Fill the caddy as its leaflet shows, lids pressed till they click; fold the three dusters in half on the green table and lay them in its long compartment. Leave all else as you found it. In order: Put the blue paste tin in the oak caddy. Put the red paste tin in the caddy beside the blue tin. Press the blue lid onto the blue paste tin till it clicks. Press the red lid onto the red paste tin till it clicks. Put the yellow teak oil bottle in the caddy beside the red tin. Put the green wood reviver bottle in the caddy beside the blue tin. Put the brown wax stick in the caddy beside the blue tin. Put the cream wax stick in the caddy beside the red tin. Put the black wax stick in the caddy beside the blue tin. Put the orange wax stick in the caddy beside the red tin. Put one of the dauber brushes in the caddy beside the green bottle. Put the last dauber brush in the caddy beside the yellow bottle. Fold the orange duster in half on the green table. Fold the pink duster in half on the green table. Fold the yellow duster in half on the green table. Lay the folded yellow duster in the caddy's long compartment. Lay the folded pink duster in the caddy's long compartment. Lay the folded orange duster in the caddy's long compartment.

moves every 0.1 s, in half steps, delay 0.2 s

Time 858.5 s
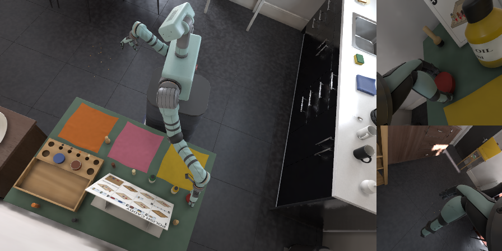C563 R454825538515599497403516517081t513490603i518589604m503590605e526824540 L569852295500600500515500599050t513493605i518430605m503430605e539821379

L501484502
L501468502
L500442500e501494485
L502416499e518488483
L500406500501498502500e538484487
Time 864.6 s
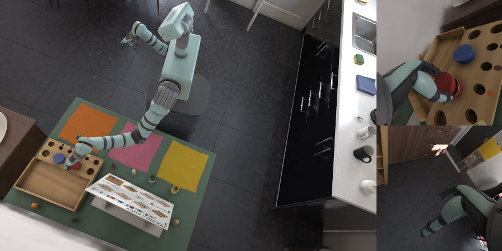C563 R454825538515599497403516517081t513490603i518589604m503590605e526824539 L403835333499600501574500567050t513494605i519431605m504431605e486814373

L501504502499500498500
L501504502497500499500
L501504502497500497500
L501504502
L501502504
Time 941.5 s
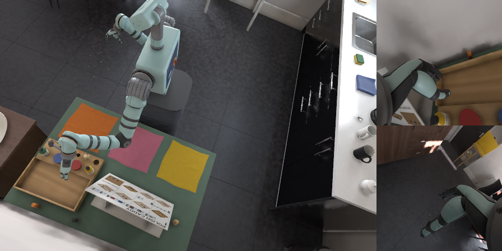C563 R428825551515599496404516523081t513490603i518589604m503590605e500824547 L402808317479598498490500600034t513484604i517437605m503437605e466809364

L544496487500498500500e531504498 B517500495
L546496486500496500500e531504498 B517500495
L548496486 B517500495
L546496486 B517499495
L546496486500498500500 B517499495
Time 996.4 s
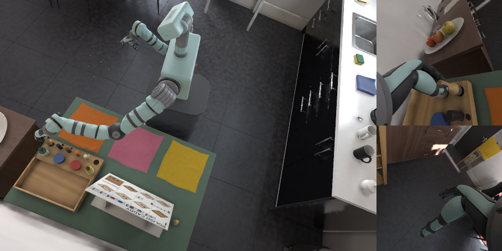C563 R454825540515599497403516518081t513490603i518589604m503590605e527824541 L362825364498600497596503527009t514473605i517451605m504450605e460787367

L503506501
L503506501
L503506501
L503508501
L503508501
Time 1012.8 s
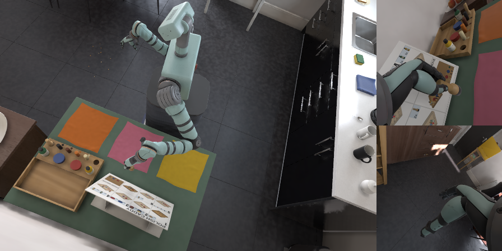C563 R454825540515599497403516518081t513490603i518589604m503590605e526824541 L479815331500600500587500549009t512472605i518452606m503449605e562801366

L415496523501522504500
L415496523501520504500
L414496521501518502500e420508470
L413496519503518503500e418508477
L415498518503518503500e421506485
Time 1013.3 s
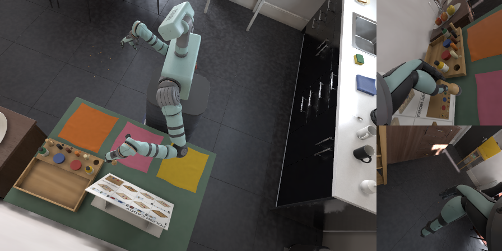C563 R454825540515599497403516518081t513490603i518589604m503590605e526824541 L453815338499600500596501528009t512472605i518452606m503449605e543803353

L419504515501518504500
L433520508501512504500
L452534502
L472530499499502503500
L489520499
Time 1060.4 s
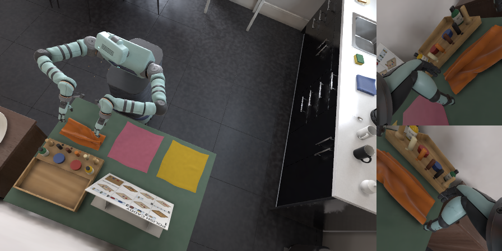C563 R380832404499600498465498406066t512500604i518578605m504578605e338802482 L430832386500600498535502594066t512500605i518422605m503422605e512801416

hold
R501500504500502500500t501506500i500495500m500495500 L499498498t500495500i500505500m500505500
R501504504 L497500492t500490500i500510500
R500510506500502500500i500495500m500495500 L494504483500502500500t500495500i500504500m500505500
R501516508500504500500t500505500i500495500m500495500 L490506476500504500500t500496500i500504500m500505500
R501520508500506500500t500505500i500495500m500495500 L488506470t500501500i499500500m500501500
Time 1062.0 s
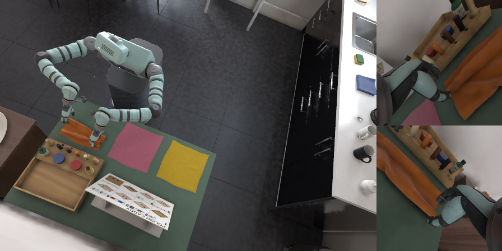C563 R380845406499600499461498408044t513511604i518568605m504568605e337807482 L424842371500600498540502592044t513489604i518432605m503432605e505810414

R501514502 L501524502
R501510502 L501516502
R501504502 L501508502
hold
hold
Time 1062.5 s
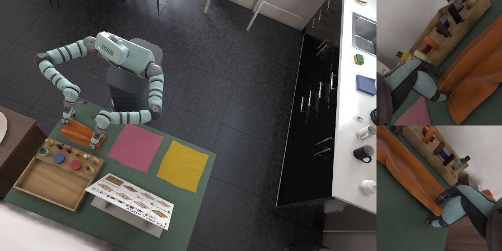C563 R380851406499600499460498408046t513510604i518568605m504569605e336810482 L424850370500600498539502592045t513490605i518431605m503431605e505814414

hold
Rt500506500i500495500m500495500 Lt500494500i500505500m500505500
hold
Ri500495500m500495500 Lt500494500i500505500m500505500
Rt500504500i500495500m500495500 Lt500495500i500505500m500505500
Rt500503500i500495500m500495500 Lt500496500i500505500m500505500
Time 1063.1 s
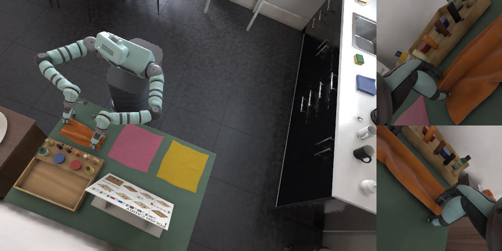C563 R380851406499600499460499408037t513515604i517564605m504565605e336810482 L424850370500600498539502592037t513485605i518435605m503435605e505815414

Rt500503500i500495500m500495500 Lt500496500i500505500m500505500
Rt500503500i500495500m500495500 Lt500496500i500505500m500505500
Rt500503500i500495500m500495500 Lt500496500i500505500m500505500
Rt500503500i500495500m500495500 Lt500495500i500505500m500505500
Rt500504500i500495500m500495500 Lt500495500i500505500m500505500
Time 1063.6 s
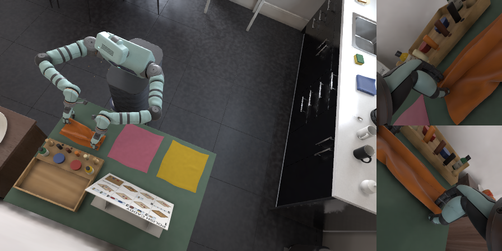C563 R380851406499600499460499408026t513519604i517557605m504557605e336810482 L424850370500600498539502592024t513479605i518443605m504443605e505815414

Ri500495500m500495500 Lt500495500i500505500m500505500
Rt500504500i500495500m500495500 Lt500495500i500505500m500506500
Rt499504500i500495500m500495500 Lt500495500i500505500m500506500
Rt499504500i500494500m500495500 Lt500495500i500505500m500506500
Rt500504500i500494500m500495500 Lt500495500i500505500m500506500
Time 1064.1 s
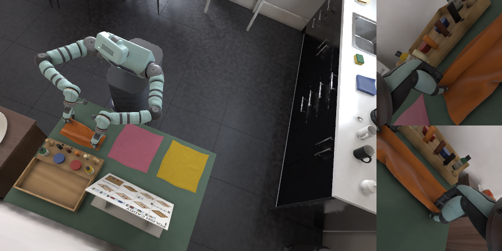C563 R380851406499600499460499408013t513524604i517549606m504550605e336810482 L424850370500600498539502592009t513472605i518450605m504451606e505815414

Rt500504500i500494499m500495500 Lt500495500i500506500m500506500
Rt500505500i500493499m500495500 Lt500494499i500506499m500506499
Rt500505500m500495500 Lt500492499i500507498m500506499
Rt500505500i500496499m500494500 Lt500491497m500504498
Rt500507500 Lt501480493i499512495m501507496
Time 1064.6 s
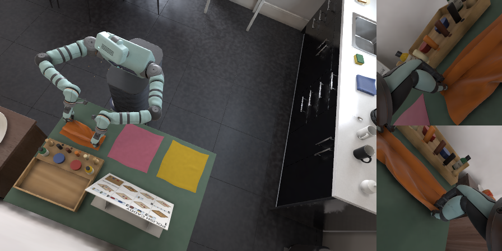C563 R380851406499600499460498408001t513529605i518542605m504543606e336810482 L424850370499600498539502592001t513470606i518456606m503457607e505814414

Rt500508498m500496498 Lt503471486i497519491m501511493
Rt502520493i498489495m500492495 Lt503468485i497520490m501512493
Rt503529487i497482491m501488493
Rt503531485i498480490m502488493
hold
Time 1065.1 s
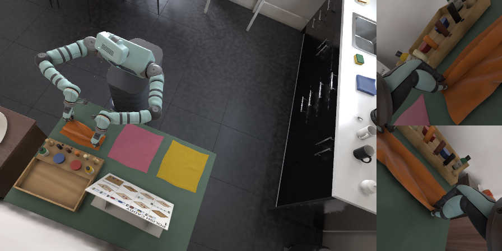C563 R380851406499600499460498408000t512530605i515541605m502540606e336810482 L424850370499600498539502592000t513469606i518457606m505457607e505815414

hold
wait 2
L503498503
L504500505
L506500511
L507500514
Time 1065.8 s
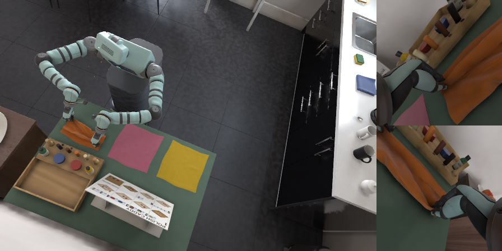C563 R380851406499600499460499408000t514530605i518540605m503537605e336810482 L424850371499600498539502592000t513468606i518456606m504457607e506814414

L510502516
L510502516i498520490
L507502514502502499500
L505502513
L503500509
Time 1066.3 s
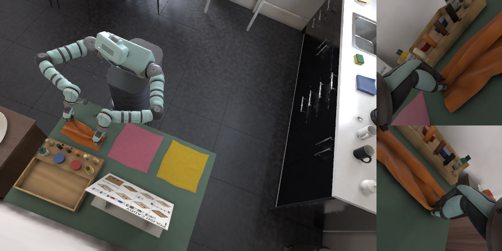C563 R380851406499600499460499408000t514530605i518540605m503537605e336810482 L426850374499600498540502592000t513468606i518456606m504457607e508814414

L503500508
hold
hold
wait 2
L502498506
L503496508501498502500
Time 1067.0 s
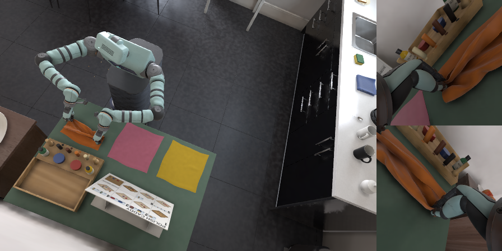C563 R380851406499600499460498408000t514530605i518540605m503537605e336810482 L426851375500600498540502591000t513468606i518456606m504457607e509814414

L506494511
L507492514
L505492515
L507494514
L508494516
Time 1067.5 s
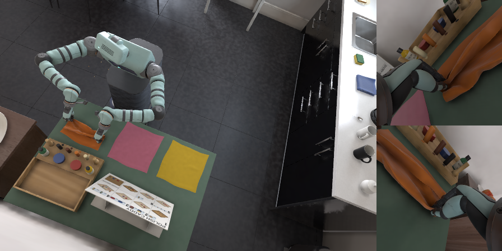C563 R380851406499600499460499408000t514530605i518540605m503537605e336810482 L427850378499600499540502592000t513468606i518456606m504457607e511814414

L508494516
L506496517
L505498513
L505496509
L504496507
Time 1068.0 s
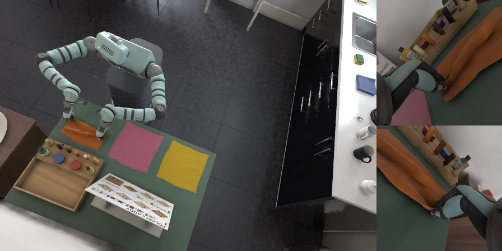C563 R380851406499600499460498408000t514530605i518540605m503537605e336810482 L429850382499600499540502592000t513468606i518456606m504457607e513813415

hold
hold
hold
Lt503472487i498518492m500510494
Lt501486494i499506497m500500497
Lt500503498i500492499m500488499
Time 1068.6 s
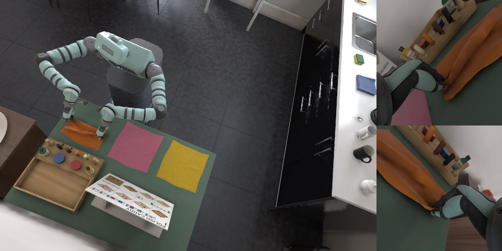C563 R380851406499600499460499408000t514530605i518540605m503537605e336810482 L429849382499600499540502592000t513468606i518456606m504457607e514812415

Lt499510499i500488499
Lt499513500i500487499m501485501
Lt499510500i500491500m501493500
Lt500504500i500497500
hold
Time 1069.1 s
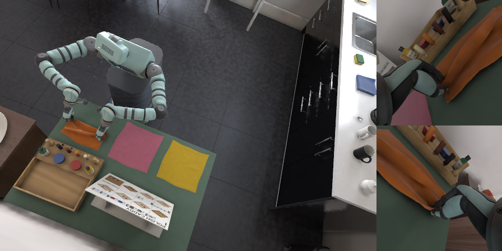C563 R380851406499600499460498408000t514530605i518540605m503537605e336810482 L429849382499600499540502592016t513475604i518446605m503446605e514812415

Lt500499500m500501500
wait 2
L501494502t500502500i500498500m500498500
L501488502
L500480500
L500474500
L501472502
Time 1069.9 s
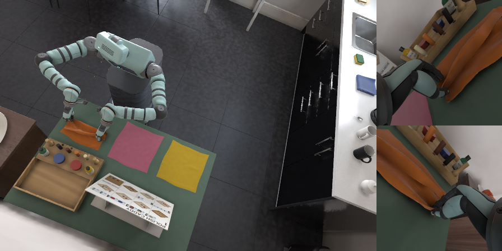C563 R380851406499600499460499408000t514530605i518540605m503537605e336810482 L429849382499600499540502592025t512479604i518442605m504442605e513812415

L502472506499500498500
L505480513
L505488520
L506494523
L507500527
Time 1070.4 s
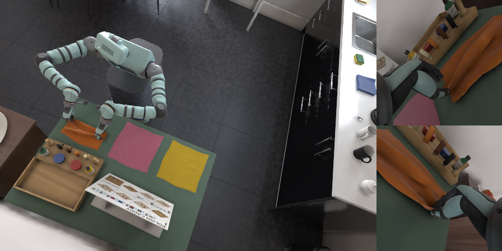C563 R380851406499600499460498408000t514530605i518540605m503537605e336810482 L430843383500600499540501592026t512480604i518441605m504441605e513809415

L505502528
L505502526
L505506520
L504510511500500500500
L502508506
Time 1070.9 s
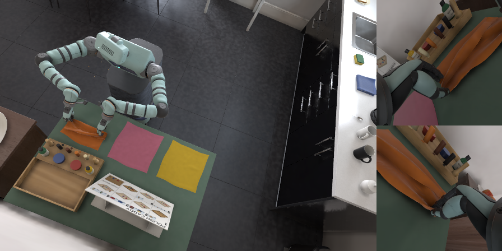C563 R380851406499600499460499408000t514530605i518540605m503537605e336810482 L431843390499600498540502592026t512480604i518441605m504441605e515807416

L501504504
L501502502
hold
hold
hold
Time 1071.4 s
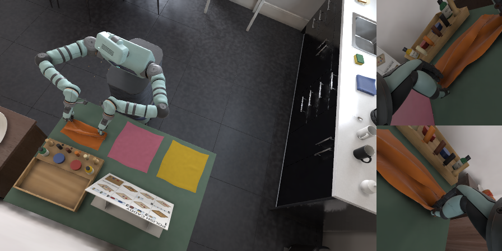C563 R380851406499600499460499408000t514530605i518540605m503537605e336810482 L431846391499600498539502592026t512480604i518441605m504441605e516808416

L499496504
L501498508
L504500511
L506502511
L503506509
L502508506
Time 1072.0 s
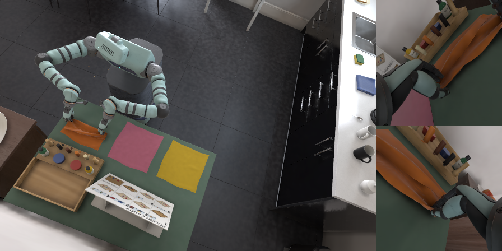C563 R380851406499600499460499408000t514530605i518540605m503537605e336810482 L432846393499600498540502592026t512480604i518441605m504441605e516808416

L500510500
L501510496
L500510494
L497508492
L496504493
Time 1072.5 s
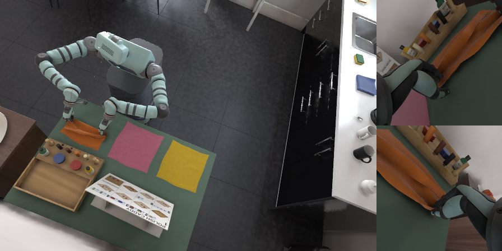C563 R380851406499600499460499408000t514530605i518540605m503537605e336810482 L432849393500600498540502592026t512480604i518441605m504441605e517810415

L496504495
L499502496
hold
L501498502
L501498502
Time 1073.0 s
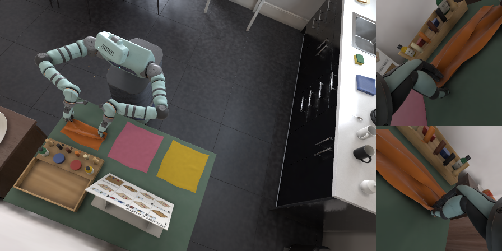C563 R380851406499600499460499408000t514530605i518540605m503537605e336810482 L431851391500600498540502592026t512480604i518441605m504441605e516812415

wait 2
Lt500497500i500502500m500502500
Lt500495500i500504500m500505500
hold
Lt500496500i500504500m500505500
Lt500496500i500504500m500505500
Li500504500m500505500
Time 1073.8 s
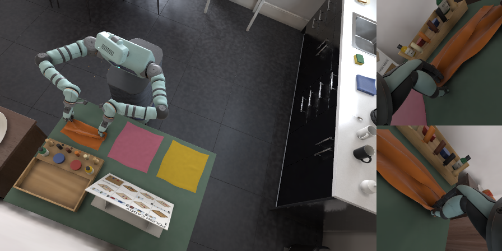C563 R380851406499600499460499408000t514530605i518540605m503537605e336810482 L431851390500600498540502592019t512476604i518444605m504445605e516812415

Lt500496500i500504500m500505500
Lt500496500i500504500m500505500
Lt500496500i500504500m500505500
Lt500496500i500504500m500505500
Lt500496500i500504500m500505500
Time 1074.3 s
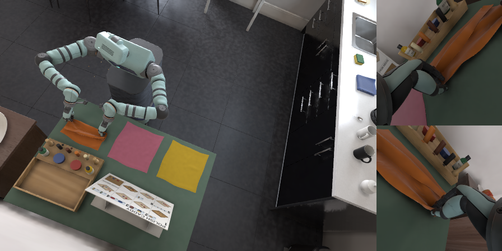C563 R380851406499600499460499408000t514530605i518540605m503537605e336810482 L431851390500600498540502592007t513471604i518450605m504452605e516812415

Lt500496500i500504500m500505500
Lt500495500i500505500m500506499
Lt500493500i500506500
Lt500495499i500507498
Lt500493498i500504499m500504498
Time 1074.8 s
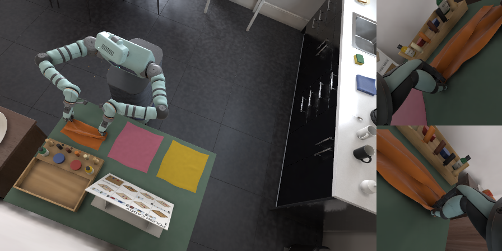C563 R380851406499600499460499408000t514530605i518540605m503537605e336810482 L431851390499600498540502592001t513469605i518454606m504457607e516812415

Lt501482494i499509496m500508496
Lt503471489i498514494m501511495
Lt504466484i497519490m502513493
hold
Lt504466484i498520490
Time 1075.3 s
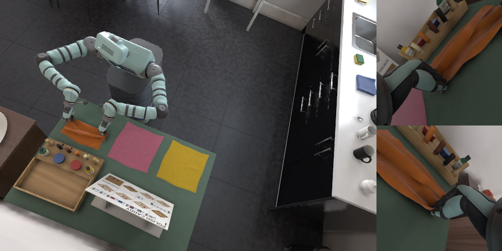C563 R380851406499600499460499408000t514530605i518540605m503537605e336810482 L431851390499600498540502592000t512469606i518457606m502459606e516812415

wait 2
R501494502 L501494502
R501488502 L500488500
R501476502 L500478500
R500468500500498500500 L500468500
R499466496500496500500 L498464494
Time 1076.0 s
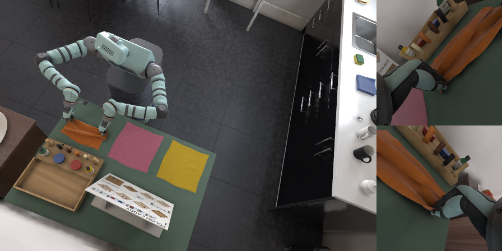C563 R380850406500600499460499408000t514530605i518540605m503537605e336810482 L431850390500600498540502592000t512468606i518456606m503460606e516811415

R497468492498496501500 L496466489500496500500
R496468489498496501500 L495470485
R496468489500496500500 L495470485498496501500
R496470489500494500500 L495470485498494501500
R494470489 L495468487
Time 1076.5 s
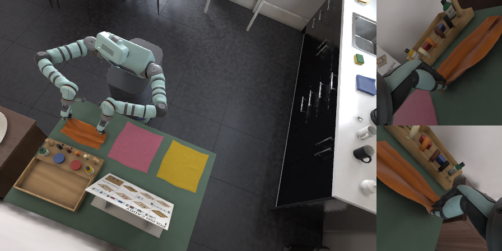C563 R379842404499600498463498407000t514531605i518540605m503537605e337807482 L430842387500600499538501593000t512468606i518456606m503460606e514807415

R496468489500498500500 L495470487500496500500
R497468491498498501500 L495468487
R497468491 L496468489
R497468491 L495468491
R497468491 L497466491
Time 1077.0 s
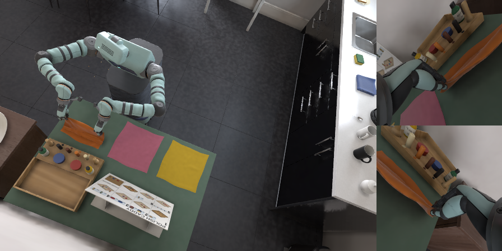C563 R377834400499600498466498406000t514531605i518540605m503537605e339804481 L428835383500600498534502594000t512468606i518456606m503460606e510804416

R497468491 L497468491
R497468492 L497468491
R497468492 L496466489
R497468491 L497466491
R497468491 L497468492
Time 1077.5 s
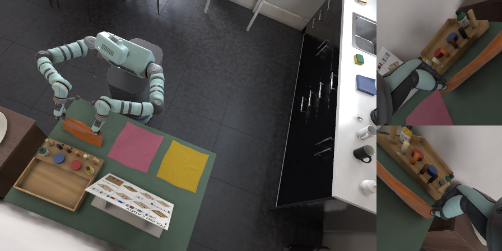C563 R376827398500600498466498406000t514531605i518540605m503537605e341801479 L427827380500600499534501594000t512468606i518456606m503460606e507800416

R497470492 L497470492
R498476494 L497474492
R499482498 L499480496
R500488500 L500488500
R500492500 L500494500
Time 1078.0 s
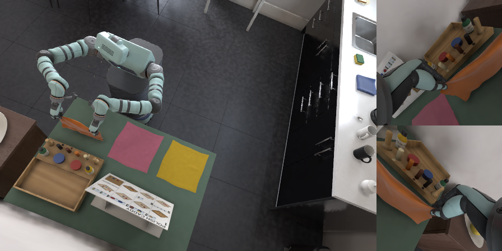C563 R375819394499600498466498406000t514531605i518540605m503537605e344798478 L426819376500600499534502594000t512468606i518456606m503460606e504797417

L501496502
hold
hold
hold
hold
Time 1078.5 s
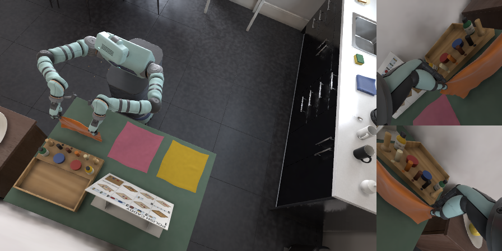C563 R375817394499600498466498406000t514531605i518540605m503537605e345797477 L426817376500600498534502594000t512468606i518456606m503460606e503797417

hold
hold
hold
hold
hold
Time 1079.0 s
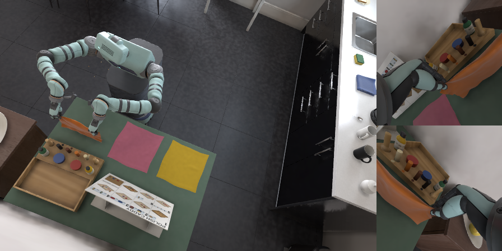C563 R375817394499600498466498406000t514531605i518540605m503537605e345797477 L426817376500600498534502594000t512468606i518456606m503460606e503797417

hold
hold
R502500506 L501500504
R503506508 L502506506
R503514509502500499500 L505514509
R505520513 L506520513
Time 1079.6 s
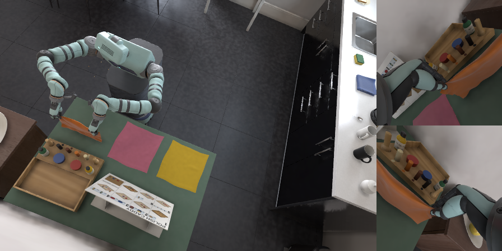C563 R375818394499600498466498406000t514531605i518540605m503537605e345797477 L426818376500600498534502594000t512468606i518456606m503460606e503797417

R506522517 L508522516501498502500
R507520521 L508520518
R508518523 L507518521500500500500
R508516523 L508516523
R508516523 L510516522
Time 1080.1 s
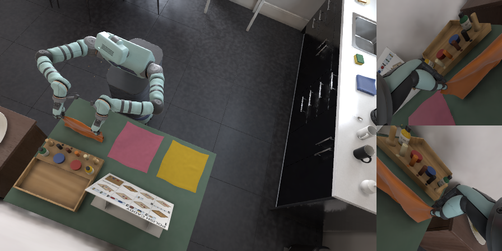C563 R376824398500600499466498406000t514531605i518540605m503537605e342800479 L427824380499600498533502594000t512468606i518456606m503460606e507799416

R508516523 L508518523
R510518522 L508518523
R508518523 L510516522
R508516525 L508516523
R510516524 L508518525
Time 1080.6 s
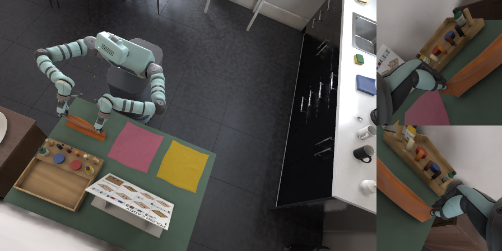C563 R378830404500600498466498406000t514531605i518540605m503537605e338801482 L429830385499600498534502594000t512468606i518456606m503461606e511801416

R508518523 L508518523
R507518521 L508518523
R507516521 L508518523
R510516522 L508516523
R508518523 L508516523
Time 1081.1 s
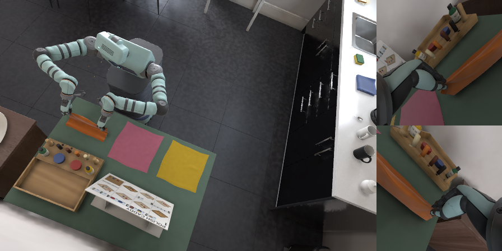C563 R380836410500600498466498406000t514531605i518540605m503537605e336803485 L431836391499600498534502594000t512468606i518456606m503461606e514802417

R508518523 L509518520
R508518523 L509518520
R510518522 L508518523
R510518522 L508518523
R507518521 L507518521
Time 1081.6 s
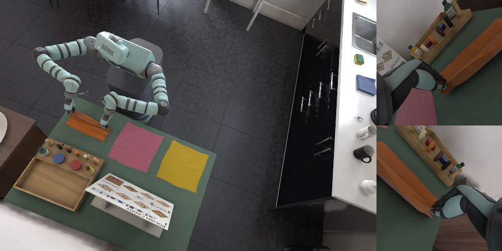C563 R382841415500600498466498406000t514531605i518540605m503537605e334804487 L433841396499600498534502594000t512468606i518456606m503461606e517804417

R507518521 L507518521
R507518521 L507520521
R506516519 L506518519
R506514517 L506512517
R506510513 L506508511
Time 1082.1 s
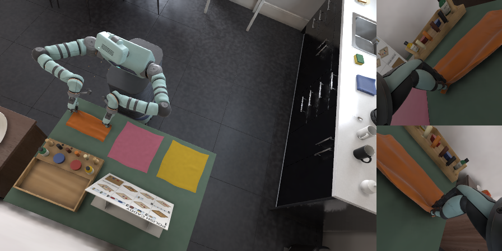C563 R384848421500600498466498406000t514531605i518540605m503537605e332806489 L435848402499600498534502594000t512468606i518456606m503461606e518806417

R504504507 L504504507
R501500504
R501498504
hold
hold
hold
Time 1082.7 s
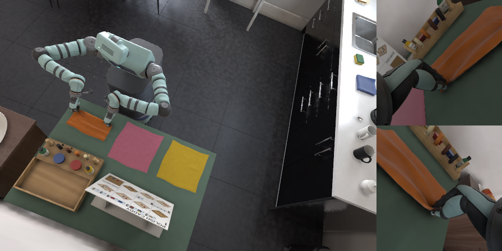C563 R385850423500600499466499406000t514531605i518540605m503537605e332807489 L436850404499600498534502594000t512468606i518456606m503461606e519806417

hold
hold
Ri497482490m501492495 Lt504467485
Rt501523490i498488494m501498497 Lt503476490i499514494m501505496
Rt500508497i499503500m500508500 Lt501492496i500501498m501494499
Rt499496499i500511501m500513501 Lt501505498i501490500m501487500
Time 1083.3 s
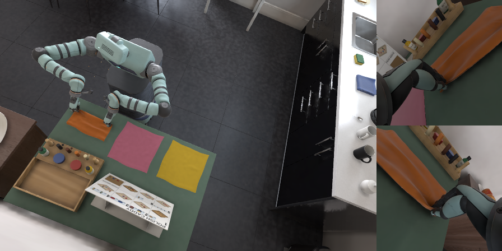C563 R385850423500600499466499406000t514531605i518541605m503537605e332807489 L436850404499600498534502594000t512468606i518456606m503461606e519806417

Rt499494500i500512501m500514501 Lt501507498i502489500m501488499
Rt499492500i500509499m500512500 Lt501508499i502491499m501491499
Rt499496500i500504499m500505500 Lt500505501i501497500m500497500
R501496502i500500499m500501500 Lt500501501i500501500
Ri500499500m500499500 Lm500501500
